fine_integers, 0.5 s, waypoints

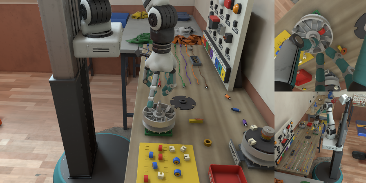R 323 -376 147, 2 0 -100, 100 -7 2, 22, tips 0 -19 146, 110 -36 131, 12 15 147, -11 15 146, -108 -35 133. Base. Camera 235 -1089 565, 1 86 -51, 100 -1 0
32253,-37599,14679,22874,21366,196,2182,0,-1912,14648,10996,-3570,13145,1153,1514,14715,-1082,1509,14636,-10839,-3494,13295,0,0,0

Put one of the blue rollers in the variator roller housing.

29878,-55714,9350,20589,23689,118,2207,0,-1936,14640,11204,-3612,12983,1157,1538,14715,-1120,1530,14636,-11212,-3651,12945,-4,4,0
